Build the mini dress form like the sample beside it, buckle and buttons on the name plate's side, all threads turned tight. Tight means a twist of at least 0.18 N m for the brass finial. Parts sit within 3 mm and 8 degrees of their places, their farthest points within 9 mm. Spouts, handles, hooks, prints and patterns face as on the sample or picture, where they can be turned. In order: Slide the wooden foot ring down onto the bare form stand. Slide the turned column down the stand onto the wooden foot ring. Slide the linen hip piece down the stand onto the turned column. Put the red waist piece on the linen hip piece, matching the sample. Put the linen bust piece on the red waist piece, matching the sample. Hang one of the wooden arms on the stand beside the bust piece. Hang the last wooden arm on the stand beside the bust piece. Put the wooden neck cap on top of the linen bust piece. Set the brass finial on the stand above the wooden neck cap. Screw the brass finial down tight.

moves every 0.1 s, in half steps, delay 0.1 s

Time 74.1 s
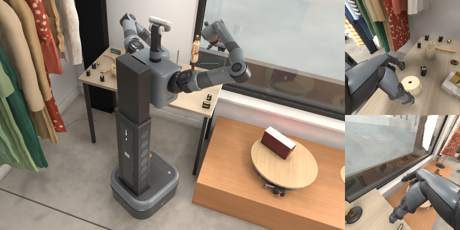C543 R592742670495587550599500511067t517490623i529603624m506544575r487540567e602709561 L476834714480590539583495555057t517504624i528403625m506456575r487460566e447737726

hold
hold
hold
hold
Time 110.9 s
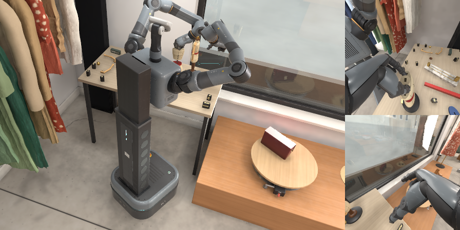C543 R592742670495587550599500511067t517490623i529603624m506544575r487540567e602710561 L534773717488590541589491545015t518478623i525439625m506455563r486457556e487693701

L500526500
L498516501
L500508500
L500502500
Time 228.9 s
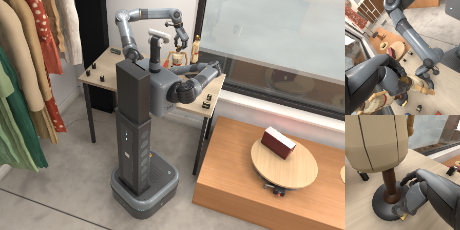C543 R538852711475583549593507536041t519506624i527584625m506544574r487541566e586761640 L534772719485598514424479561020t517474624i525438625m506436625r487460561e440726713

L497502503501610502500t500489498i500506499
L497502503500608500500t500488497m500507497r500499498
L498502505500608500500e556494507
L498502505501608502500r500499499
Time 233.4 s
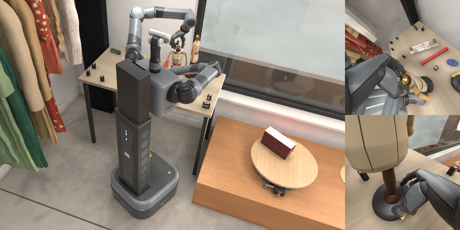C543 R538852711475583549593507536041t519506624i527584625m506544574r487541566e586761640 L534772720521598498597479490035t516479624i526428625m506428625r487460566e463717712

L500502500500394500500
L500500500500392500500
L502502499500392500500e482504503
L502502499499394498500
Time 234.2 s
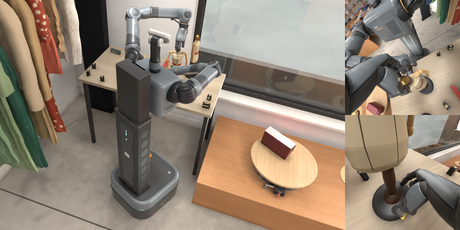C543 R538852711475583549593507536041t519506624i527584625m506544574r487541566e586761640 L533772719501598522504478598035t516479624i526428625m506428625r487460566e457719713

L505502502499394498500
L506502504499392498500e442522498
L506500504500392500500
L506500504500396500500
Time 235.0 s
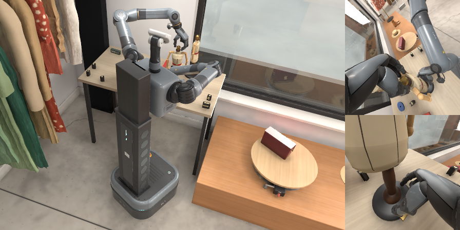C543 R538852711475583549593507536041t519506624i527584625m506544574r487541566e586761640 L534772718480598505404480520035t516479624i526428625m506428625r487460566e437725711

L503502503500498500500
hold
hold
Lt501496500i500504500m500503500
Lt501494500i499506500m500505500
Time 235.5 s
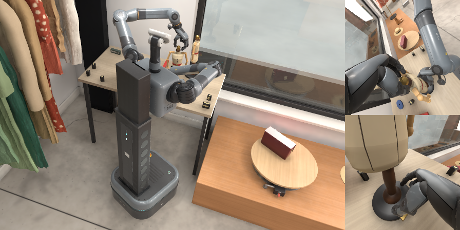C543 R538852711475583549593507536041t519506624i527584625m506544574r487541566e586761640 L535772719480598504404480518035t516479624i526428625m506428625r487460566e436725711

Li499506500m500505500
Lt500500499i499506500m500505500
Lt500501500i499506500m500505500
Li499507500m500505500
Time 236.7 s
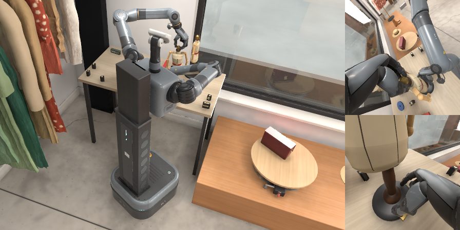C543 R538852711475583549593507536041t519506624i527584625m506544574r487541566e586761640 L534772719481598507406480527020t517474623i525439625m506437624r487460563e437725711

L496502501500600500500t500490498r500500497e544494514
L496502501499608503500
L497502503501608502500m500506498r500499497
L498502505500608500500
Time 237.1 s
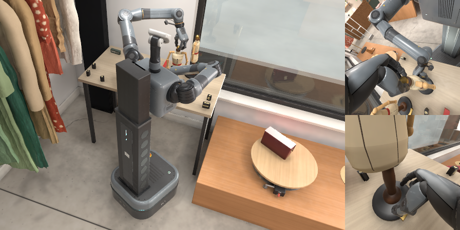C543 R538852711475583549593507536041t519506624i527584625m506544574r487541566e586761640 L533772718489598518446479581020t517474623i525439625m506437624r487460560e445725715

L498502505500608500500e557494509
L498502507501608502500t499490498r500499499
L500502506501608502500
L500502506501608502500e542494499
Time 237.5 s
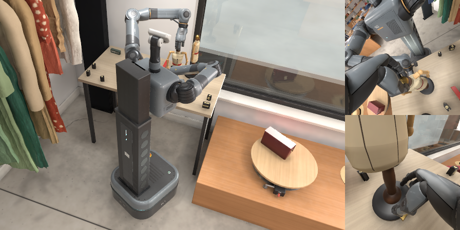C543 R538852711475584549593507536041t519506624i527584625m506544574r487541566e586761640 L533772719506598521522479595019t517474623i525439625m506438624r487459557e457724717

L501502508500610500500
L503500507502610499500
L503502507503604501500e515484488
L504502505503578501500e508474482
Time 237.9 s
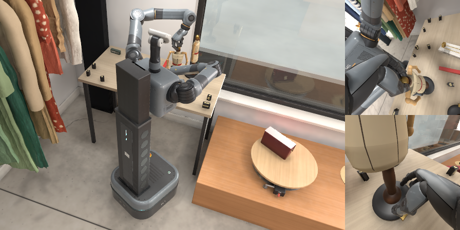C543 R538852711475584549593507536041t519506624i527584625m506544574r487541566e586761640 L533772720519598510584478549019t517474624i525439625m506438624r487458557e463724717

L505500502501550502500e502474482
L503500503500538500500e498476484
L503500503502538499500
L503500503502536499500
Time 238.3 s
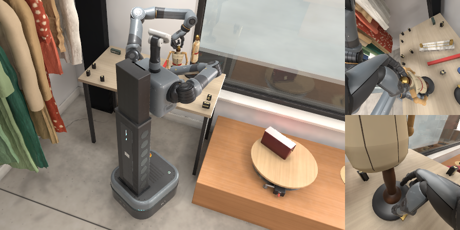C543 R538852711475584549593507536041t519506624i527584624m506544574r487541566e586761640 L533772720521598500598479507019t517474624i525439625m506438624r487458557e464719714

L505502502502536499500e495488491
L505502502502536499500e494482485
L504500500500536500500
L505500502500536500500
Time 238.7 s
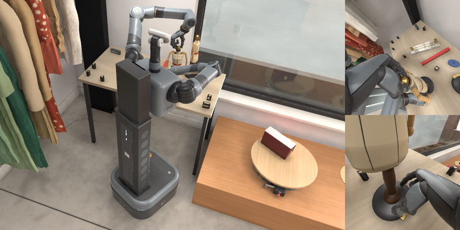C543 R538852711475584549593507536041t519506624i527584624m506544574r487541566e586761640 L533772720520598496596479480019t517474624i525439625m506438624r487458557e463716712

L503502503500536500500
L503500501502536499500
L504500500501542497500e483496496
L505502502499566498500
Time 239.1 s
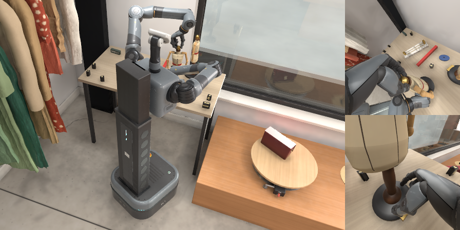C543 R538852711475584549593507536042t519506624i527584624m506544574r487541566e586761640 L533772720518598490587479455019t517474624i525439625m506437624r487458557e461716712

L505502502500594500500
L507502502500606500500e449512502
L506502500499608498500
L506500500499610498500
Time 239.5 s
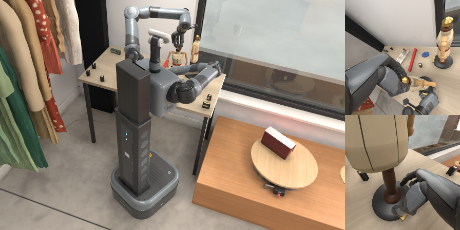C543 R538852711475584549593507536042t519506624i527584624m506544574r487541566e586761640 L534772720509598481544479413019t517474624i525439625m506437624r487458557e453718712

L506500498501606497500
L504502499501590497500
L504502499500570500500
L502500499500540500500
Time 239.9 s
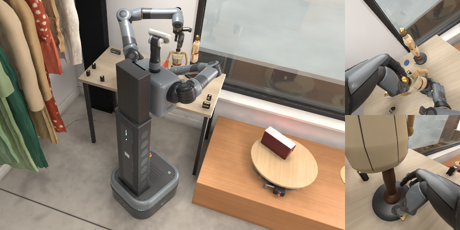C543 R538852711475584549593507536042t519506624i527584624m506544574r487541566e587761639 L535772720494598481472480406019t517474624i525439625m506437624r487458557e442724713

L501500502499514498500t498491498r500499500
hold
hold
Lt499493498i500505498m500504498
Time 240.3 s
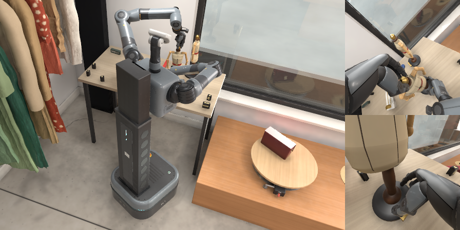C543 R538852711475583549593507536042t519506624i527584624m506544574r487541566e586761640 L535772720490598482455480413020t516474624i525439625m506437624r486457557e440726713

L498502501499496498500t500497500i500502500m500501500
L498502501499494498500t500501500i500499500m500499500
L499502503500490500500i500499500m500499500
L499502503500466500500t500502500i500499500m500499500
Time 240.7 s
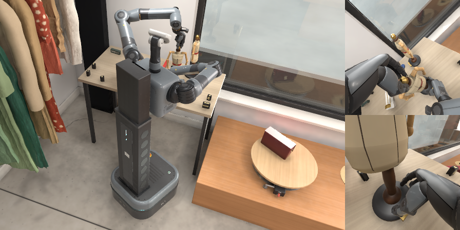C543 R538852711475583549593507536042t519506624i527584624m506544574r487541566e586761640 L535772720491598482457480412022t516475624i525438625m506436625r486457557e439726713

L497502503500440500500t500503500i500498500m500498500e526478497
L498502505500416500500t500506500i501494500m500494500r500501501
L498502505500400500500t501504500i501490499m500493499r500501505
L497502503500394500500t501501500m500495500r500502506e558474495
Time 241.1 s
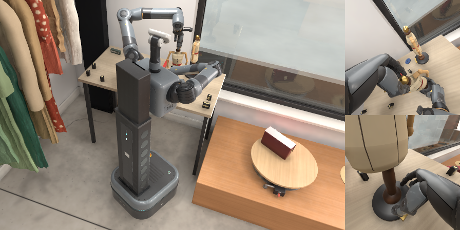C543 R538852711475584549593507536042t519506624i527584625m506544574r487541566e586761640 L534772720500598479496479402029t516478624i525434625m506432625r486457557e445722713

L497502503500392500500i500497500r500502506
L497502503501392502500t500499500r500501505
L496502501501392502500t500499500m500501500e549488499
L498502501500394500500i500501500r500500502
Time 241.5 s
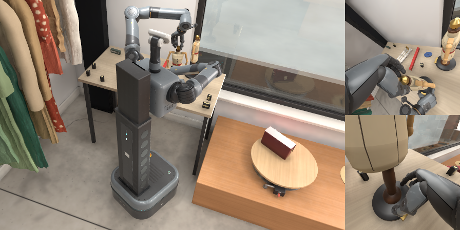C543 R538852711475583549593507536041t519506624i527584625m506544574r487541566e586761640 L534772720515598485568479429036t517479624i526427625m506427625r487460564e457718712

L498502501500394500500
L498502501500392500500e522502502
L500502500500392500500
L501502497500394500500
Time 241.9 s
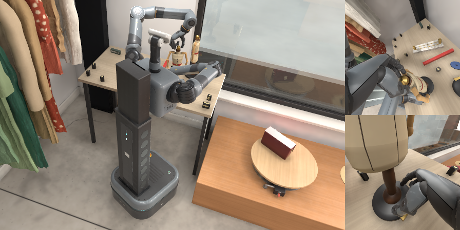C543 R538852711475583549593507536041t519506624i527584625m506544574r487541566e586761640 L533772720521598501598479501034t517479624i526428625m506428625r487460566e464717713

L501502497500394500500e493506503
L502502499499392498500
L503502501499392498500
L503502501500394500500e464502501
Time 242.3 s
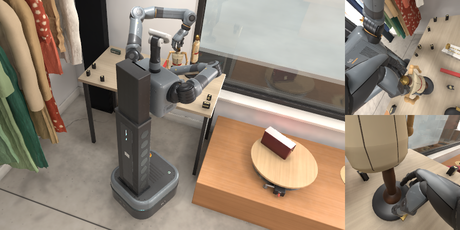C543 R538852711475583549593507536041t519506624i527584625m506544574r487541566e586761640 L533772719515598516567478571034t517479624i526428625m506428625r487460566e463719713

L504502500500394500500
L504500500499394498500
L504502500499392498500e442518500
L505502502499392498500
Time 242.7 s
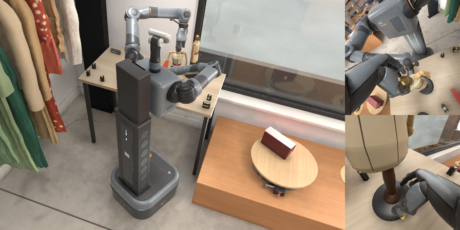C543 R538852711475583549593507536041t519506624i527584625m506544574r487541566e586761640 L533772719499598522494478597034t517479624i526428625m506428625r487460566e454720713

L506502504500394500500e444520498
L506502504498394501500
L506502504497396499500e450516491
L504502505499412498500
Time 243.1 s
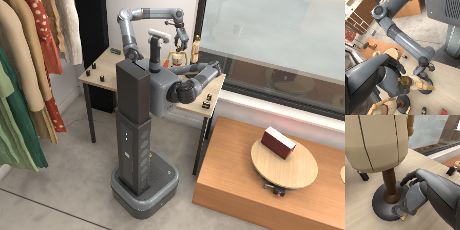C543 R538852711475584549593507536041t519506624i527584625m506544574r487541566e586761640 L534772719484598514425479563034t517479624i526428625m506428625r487460566e442723713

L504500505500432500500
L503500503500460500500
hold
hold
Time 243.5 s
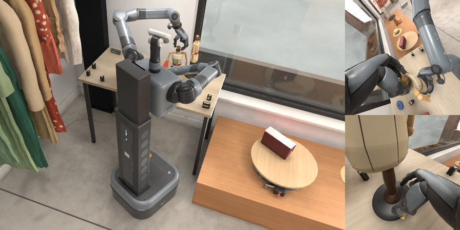C543 R538852711475583549593507536041t519506624i527584625m506544574r487541566e586761640 L534772718480598504404480518034t517479624i526428625m506428625r487460566e436725711

hold
Lt500495500i499506500m500505500
hold
Lt500495500i499507500m500505500
Lt500500499i499507500m500506500
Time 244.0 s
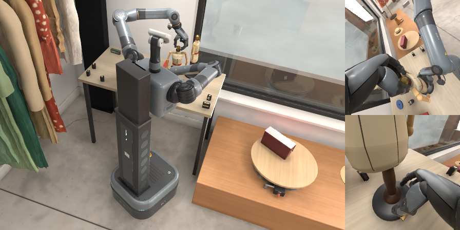C543 R538852711475583549593507536041t519506624i527584625m506544574r487541566e586761640 L534772718480598504404480518027t517475624i525432625m506432625r487460566e436725711

Lt500501500i499507500m500505500
Li499507500m500501500
Lt500498500i500502499m500502499
Lt501492498i500503498m500503498r500500499
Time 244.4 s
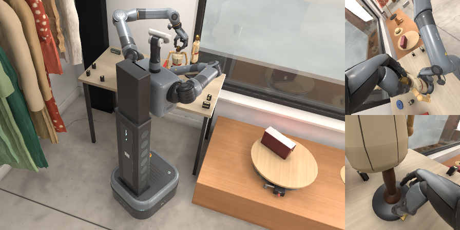C543 R538852711475583549593507536041t519506624i527584625m506544574r487541566e586761640 L535772718480598504404480518023t517476624i525439626m506436625r487460566e436725711

Lr500500497
Lm500503499
L501502504500516500500t500493499i500504499m500504499r500500497
L501502504500542500500r500500497
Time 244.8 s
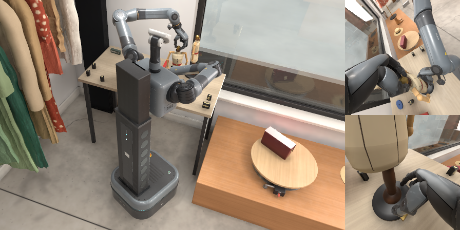C543 R538852711475583549593507536041t519506624i527584625m506544574r487541566e586761640 L534772718480598504404480518020t517474623i525439625m506436624r487460564e436725711

L500502504501568502500r500500497
L497504503501590502500t500492499i500505499r500500497
L497504503500600500500t499491498m500505498r500500497
L498504505498604501500t499490498i500506498
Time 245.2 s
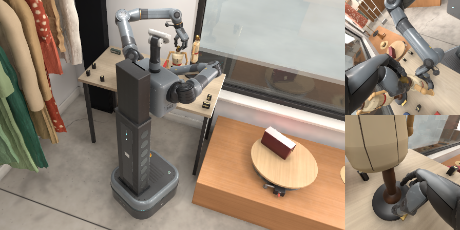C543 R538852711475583549593507536041t519506624i527584625m506544574r487541566e586761640 L534772718484598514423479560020t518474624i525439625m506436625r487460560e441725713

L498504505498604501500r500499498e558492513
L500504506500604500500
L500502506501604502500r500499499
L498502507501604502500
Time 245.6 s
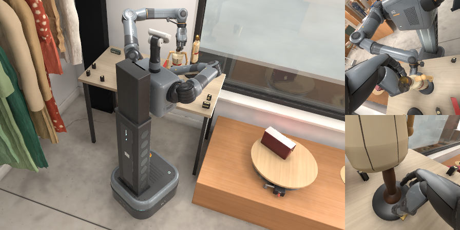C543 R538852711475583549593507536041t519506624i527584625m506544574r487541566e586761640 L533772719498598521486479597020t518474624i525439625m506437625r487459558e452725716

L501502508500604500500r500499499e545494500
L501502508500604500500e539490496
L503502507501604502500e533492496
L503502507501606502500e525494497
